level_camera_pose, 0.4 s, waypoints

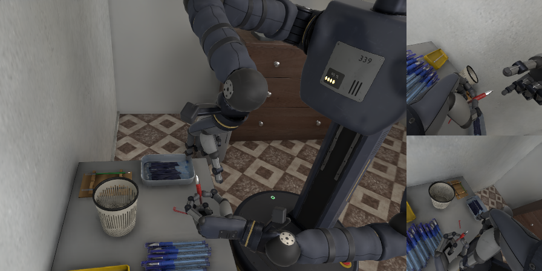R 42 421 478, 9 98 -18, -55 20 81, 72, tips 15 -12 123, 15 105 124, 6 44 74, -10 40 66, -22 39 59. L 38 507 476, -48 -7 87, 88 -8 48, 0, tips 18 -34 107, 19 -55 108, 6 -44 64, -10 -42 58, -21 -41 52. Camera 1263, 6 58 81, 99 -10 0
R510605369509598482445520581072t500500500i500500500m500500500r500500500l500500500 L510627369452493587588492548000t500500500i500500500m500500500r500500500l500500500

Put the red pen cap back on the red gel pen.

R509606371509598483434519573047t500518497i499486501 L509627368453496588588488547000t500495498i501505497
